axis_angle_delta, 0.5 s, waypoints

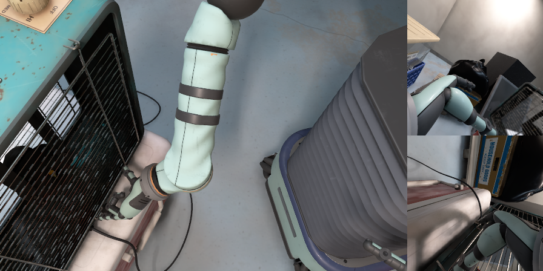R 642 -80 423, 52 -60 -61, 60 76 -25, 64, tips 13 -11 103, 11 94 101, 5 37 63. L 341 180 674, 85 -51 -12, -50 -86 12, 81, tips 13 10 103, 18 -89 104, 3 -89 105. Camera 559 134 1117, -16 -39 -91, -97 24 7

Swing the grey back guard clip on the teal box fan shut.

right position: 0.0 0.5 -0.2; rotation: -0.53 0.42 -0.73 0.5; gripper: 4.5; thumb: 0.0 0.0 0.0; index: 0.3 -2.2 0.6; middle: 0.0 0.0 0.0
left position: 0.0 0.0 0.0; rotation: 0.65 -0.76 0.03 0.1
